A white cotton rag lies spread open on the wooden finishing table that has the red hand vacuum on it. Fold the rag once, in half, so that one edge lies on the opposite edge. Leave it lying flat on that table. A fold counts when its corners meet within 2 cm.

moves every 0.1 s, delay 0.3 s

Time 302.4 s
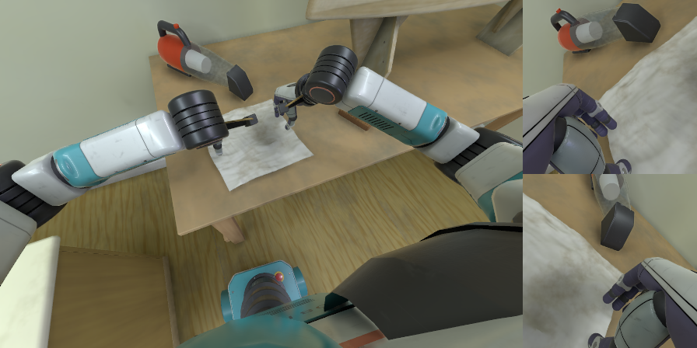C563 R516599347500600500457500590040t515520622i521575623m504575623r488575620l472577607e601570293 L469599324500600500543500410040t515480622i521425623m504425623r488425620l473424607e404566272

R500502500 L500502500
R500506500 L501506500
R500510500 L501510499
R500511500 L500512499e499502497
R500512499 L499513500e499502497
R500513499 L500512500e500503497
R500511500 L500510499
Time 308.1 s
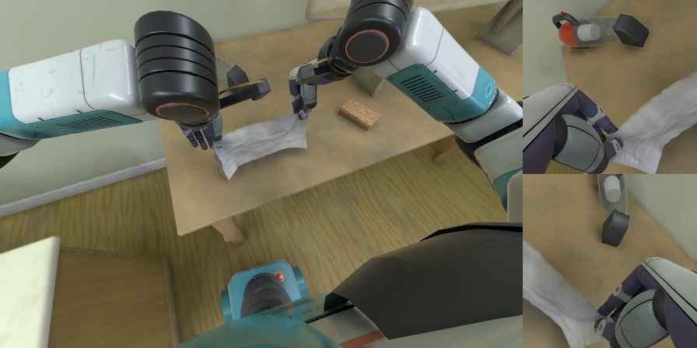C563 R523579333506599487457514589000t516537621i522550620m505546622r488548619l472562608e604561298 L476579310506599487543486411000t518455621i521441622m505450624r488449620l472447607e403543283

R498505504 L498504504t503471480e496494499
R496509509499500500500 L496509508499500500500e494489499
R494513513 L494513513i500519494e491489497
R492518516498500499500 L492517517498500499500e492489496
R491520519498500499500 L491520519498500499500i499520493e493495495
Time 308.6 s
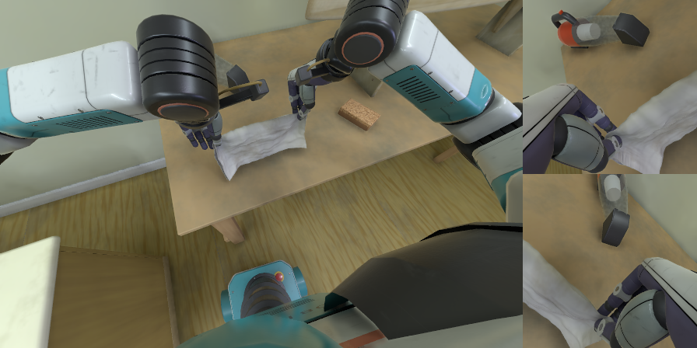C563 R522580334506599487457514589000t516537621i522550620m505546622r488548619l472562608e604561298 L475580311506599487543486411000t518451620i520438622m503453623r488450620l472448607e402542283

R490520521498500499500 L490521520498500499500l500501500e495503495
R490520521 L490521520498500499500
R489521521499500499500 L490520521499500498500
R490520521498500499500 L489519522499500498500
R490519521498500499500 L489519522498500499500
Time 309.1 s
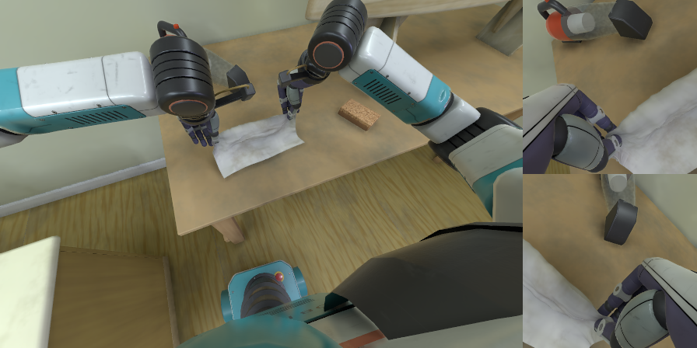C563 R518591344508598483457519588000t516537621i522550620m505546622r488548619l472562608e598566300 L470591321507598483543481411000t518451619i521438623m504454622r488450620l472448607e399539281

R490517522499500499500 L490517521
R490515521499500499500 L491515521499500499500
R490512519499500500500 L491513519
R493507515 L493508515499500499500
R497504510500501500500 L496504510
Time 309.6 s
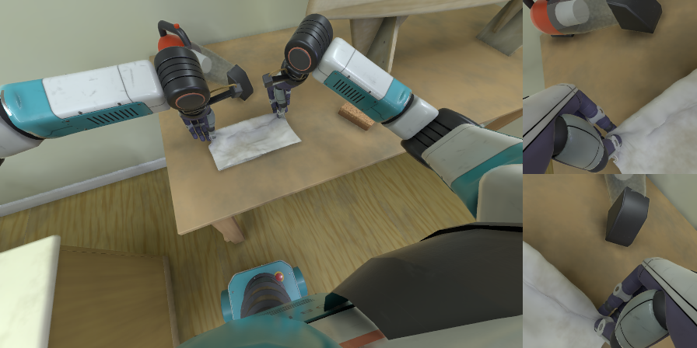C563 R512601356510597479458523588000t516537621i522550620m505546622r488548619l472562608e588570305 L465601333509597480542478412000t518451619i520438623m504454622r488450620l472449606e398543279

R498502505 L498501505
R499500500 L499500500
hold
R500499499
hold
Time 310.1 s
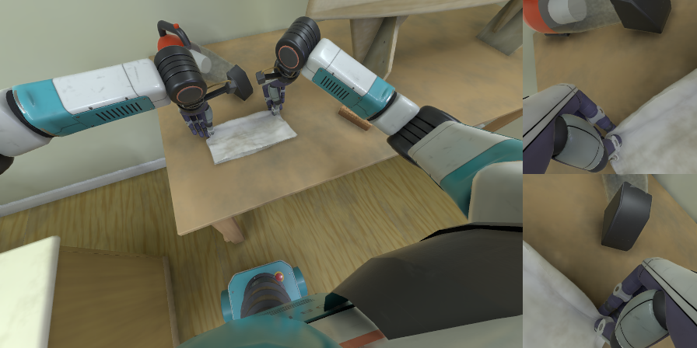C563 R509605362510597478458524588000t516537621i522550620m505546622r488548619l472562608e582571307 L462605339511597478542476412000t518451619i520438623m504454622r488450620l472449606e399544280

L500499500
hold
hold
L500499500
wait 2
Rt504534481
Rt503527487i498487494m500496497r499505501l500502500 Lt501480487i500515496m501503497r499496500l499496501
Rt500506497i499505501m499516503r499512502l500508500 Lt498504499i500501499m500487501r499488501l498488502
Rt499486501i500521503m499527502r499522501l500513500 Lt497525502i500489500m500474501r500478500l500478501
Rt499481501i499519502m500524501r500520500 Lt496531503i500488500m500473501r500480500
Rt499480502i500519502m501512499r501513499l501506500 Lt497528503i500488501m501481500r501487499
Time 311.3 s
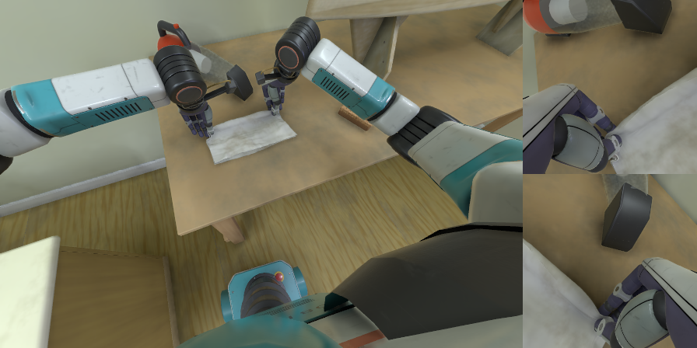C563 R509605362510597478458524588000t516537621i522550620m504547622r487549619l472562608e582571307 L462604339511597478542476412000t518451619i521438623m504454622r487449620l472448607e399544280

Rt499491500i500509500m501506498r501508499l501504500 Lt499512501i500495500r500494499l501493499
Ri500504500m500503499 Lt500503500i500499500m500498500
hold
hold
R500498500 L500499500t500499500
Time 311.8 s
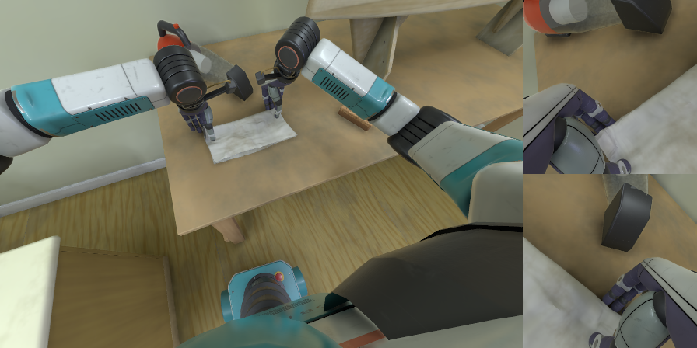C563 R509605362510597478458524588039t515520622i521575623m504573624r487573620l473576607e582571307 L462604339511597478542476412041t515481622i521424623m504425623r487426620l472426608e399544280

R500492502501500500500 L498493502501500501500
R499485506502500501500 L496484504502500501500
R501474508504500502500 L494474504504500502500
R504465507506500502500 L491465502506500503500
R508461505506500503500 L491461498506500503500
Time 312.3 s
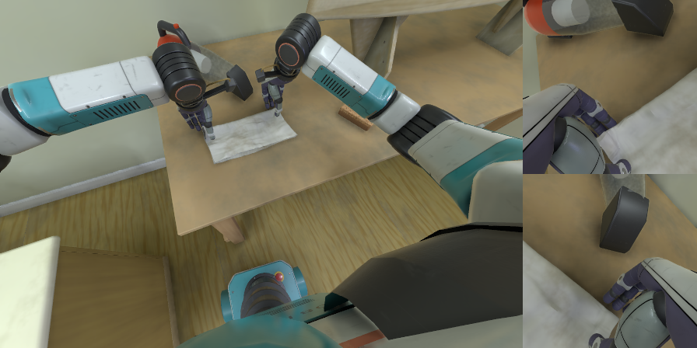C563 R509602363510597479458523588041t515519621i521575623m504575623r487576620l473577607e582571308 L461602340510597479542477412040t515480622i521425623m504425623r487425619l472423607e399544280

R510461504506500503500e512484504 L491461494506500503500
R509468502505499502500 L492468493505500503500
R508476500504500502500 L494476494503500502500
R505487500 L497486497
R501495500 L500495498501500500500
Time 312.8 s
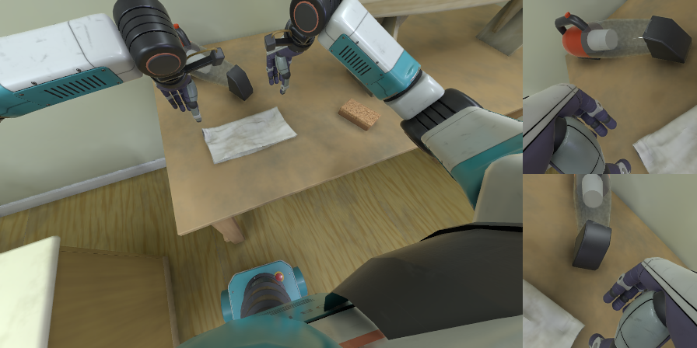C563 R512583367505599490457511590041t515519621i521575623m504575623r487576620l473577607e585565310 L456584340505599490543489410040t515480622i521425623m504425623r487425619l472423607e395536278

R500499500
L500500500
hold
hold
hold
hold
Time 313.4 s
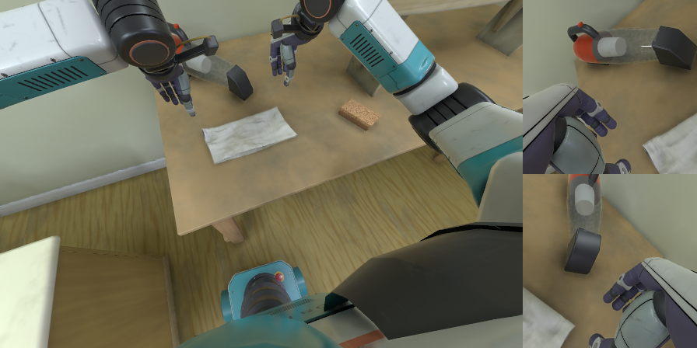C563 R514579367504600492457509590041t515519621i521575623m504575623r487576620l473577607e588562310 L455579339504600493543492410040t515480622i521425623m504425623r487425619l472423607e393533277

hold
hold
hold
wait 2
R500499500
R499500500
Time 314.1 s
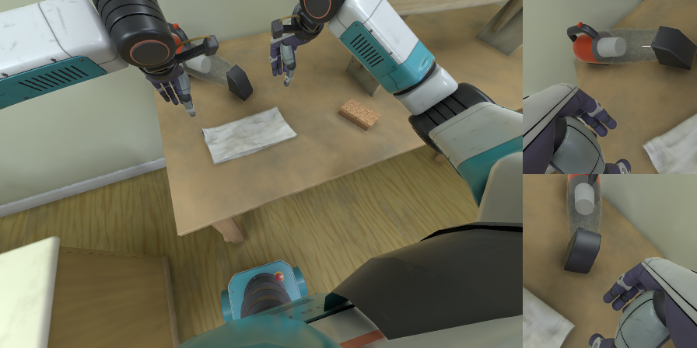C563 R514579367504600492457509590041t515519621i521575623m504575623r487576620l473577607e588562310 L455579339504600492543492410040t515480622i521425623m504425623r487425619l472423607e393533276

R499499500
hold
hold
hold
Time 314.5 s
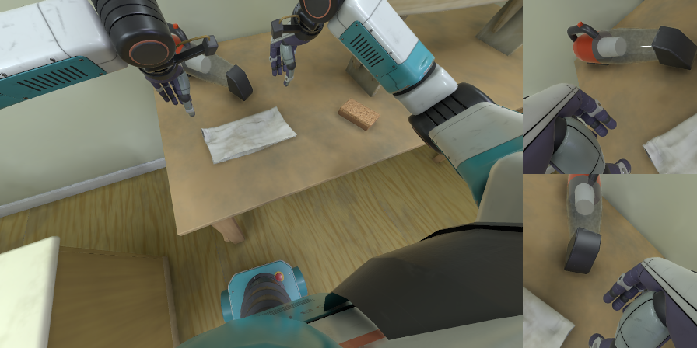C563 R513579367504600492457509590041t515519621i521575623m504575623r487576620l473577607e588562310 L455579339504600493543492410040t515480622i521425623m504425623r487425619l472423607e393533276

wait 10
L501499499
done
